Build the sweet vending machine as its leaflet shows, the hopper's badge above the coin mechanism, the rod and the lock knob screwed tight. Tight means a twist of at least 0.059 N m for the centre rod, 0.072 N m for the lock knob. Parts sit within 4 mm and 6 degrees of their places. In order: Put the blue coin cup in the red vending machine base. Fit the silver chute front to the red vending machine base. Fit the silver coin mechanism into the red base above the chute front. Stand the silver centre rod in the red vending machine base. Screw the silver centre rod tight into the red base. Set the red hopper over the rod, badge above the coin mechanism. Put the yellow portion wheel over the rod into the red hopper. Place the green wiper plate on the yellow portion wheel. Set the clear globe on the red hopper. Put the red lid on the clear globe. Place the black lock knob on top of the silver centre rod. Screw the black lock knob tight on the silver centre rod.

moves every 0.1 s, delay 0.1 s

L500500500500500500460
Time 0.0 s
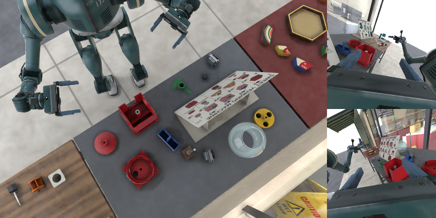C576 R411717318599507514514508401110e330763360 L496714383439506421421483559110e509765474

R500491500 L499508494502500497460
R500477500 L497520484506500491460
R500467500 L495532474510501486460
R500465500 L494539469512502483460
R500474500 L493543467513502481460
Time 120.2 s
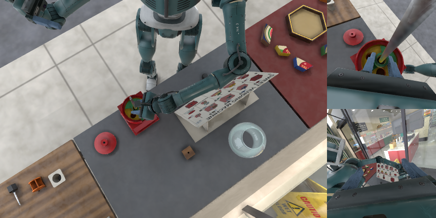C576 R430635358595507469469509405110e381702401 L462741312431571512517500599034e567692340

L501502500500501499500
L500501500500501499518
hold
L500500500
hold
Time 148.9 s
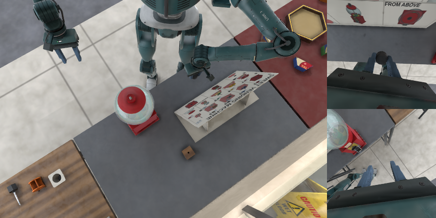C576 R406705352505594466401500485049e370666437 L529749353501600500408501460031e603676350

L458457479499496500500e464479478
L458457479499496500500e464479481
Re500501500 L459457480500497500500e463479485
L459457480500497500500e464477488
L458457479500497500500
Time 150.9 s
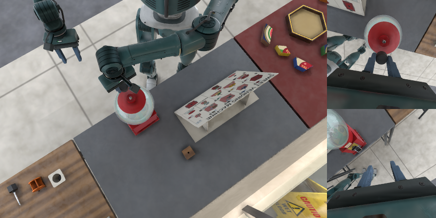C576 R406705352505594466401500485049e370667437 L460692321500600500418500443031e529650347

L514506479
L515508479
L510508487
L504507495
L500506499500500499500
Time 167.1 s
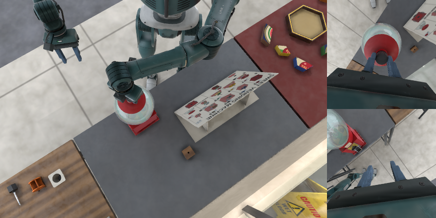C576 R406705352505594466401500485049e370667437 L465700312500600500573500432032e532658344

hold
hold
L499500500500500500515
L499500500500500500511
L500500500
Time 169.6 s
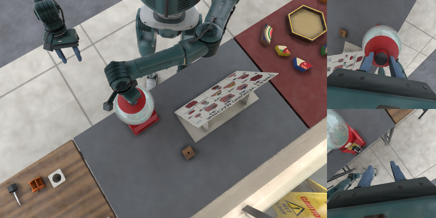C576 R406706352505594466401500485049e370667437 L464700313501600500415501553043e532655345

L501500500499441501500
L500500500499441501500
L500500500499440501500
L500500500499441501500
L500500500499441501500
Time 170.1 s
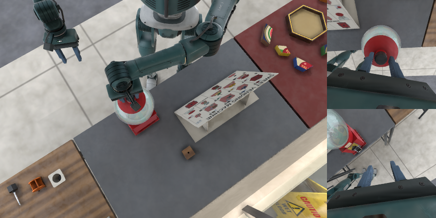C576 R406705352505594466401500485049e370667437 L465700313500600500413500450043e532654345

L500500500499441501500
L500500500500440501500
L500500500500444501486
L500500500500465500500
L500500500500487500500
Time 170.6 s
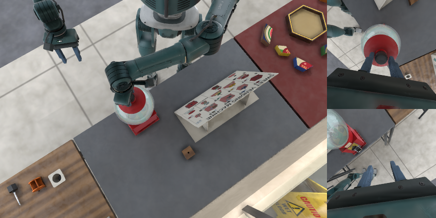C576 R406705352505594466401500485049e370667437 L465700313500600500497500400033e532652345

hold
L500500499500504500500
L500500500500524500495
L500500500500545499500
L500500499501557499500
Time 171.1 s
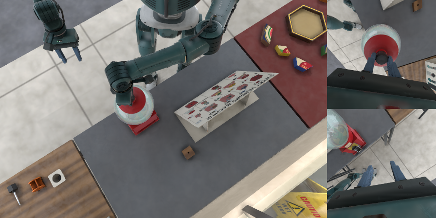C576 R406705352505594466401500485049e370667437 L465700313500600500480500402032e532653345

L500500499501559499500
L500500499501558499500
L500500499501558499500
L500500499501558499500
L499500499501558499500
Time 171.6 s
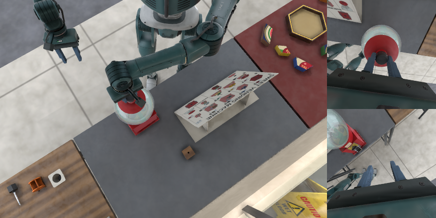C576 R406705352505594466401500485049e370667437 L465700313500600500402500480032e533654344

L499500499501559499500
L499500499501558499500
L499500499500559499500
L498500499500559499500
L498500499500558499500
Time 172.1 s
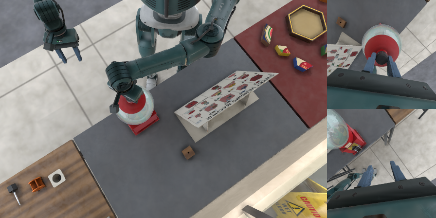C576 R406705352505594466401500485049e370667437 L465700313500600500427500569032e532656344

L498500499500558499500
L498500499501558499500
L498500499501559500500
L498500500501558500500
L498500500501559500500
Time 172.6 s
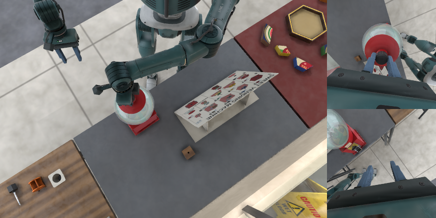C576 R406705352505594466401500485049e370667437 L465700313500600500534500594032e532656344

L498500500501559499500
L498500501502558499500
L498500501502559499500
L498500501502560499500
L498500501501559499500
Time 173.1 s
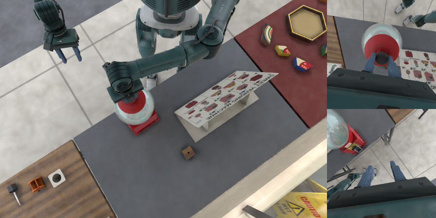C576 R406705352505594466401500485049e370667437 L465700312500600500596500527032e532657344

L498500501501556499500
L499500501501536499500
L499500501500515499500
hold
hold
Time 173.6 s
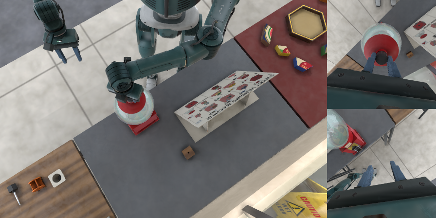C576 R406705352505594466401500485049e370667437 L465700312500600500593500464032e532657344

L499500501500501500516
hold
hold
hold
L500498499
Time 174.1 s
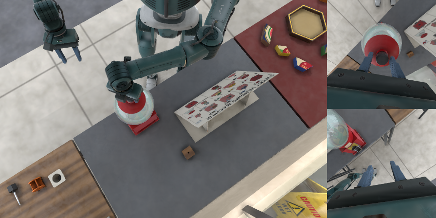C576 R406706352505594466401500485049e370667437 L465700313500600500593500464048e532657344

L500488499
L500476500
L500470500
L502472501500498500500
L513481507500491502500
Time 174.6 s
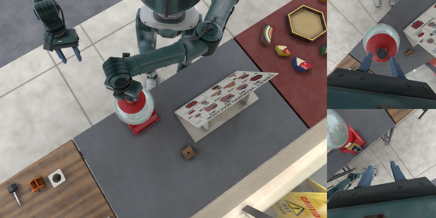C576 R406705352505594466401500485049e370667437 L465691313500600500593500464048e530652346

L526490513499484506500
L539494517498478508500
L545493521497474509500
L547492523496473509500
L549492524495472509500
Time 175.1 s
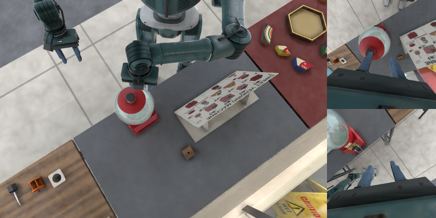C576 R406706352505594466401500485049e370667437 L484684322488599492599512502048e562651340

L551491523494471509500
L550491522494472508500
L542492519495476506500
L532495514496482503500
L518498508498490501500
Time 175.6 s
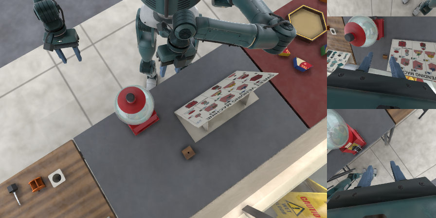C576 R406705352505594466401500485049e370667437 L506680331483595476588526540048e588649346

L507499503
hold
hold
hold
hold
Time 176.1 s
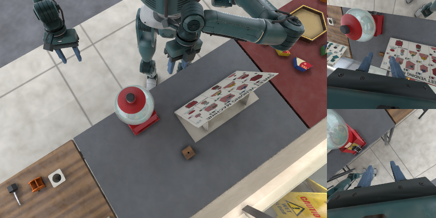C576 R406705352505594466401500485049e370667437 L509680332484595474585527545048e590649346

hold
hold
hold
hold
hold
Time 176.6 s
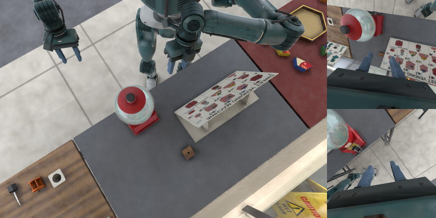C576 R406705352505594466401500485049e370667437 L509680332484595474586526545048e590649346

done
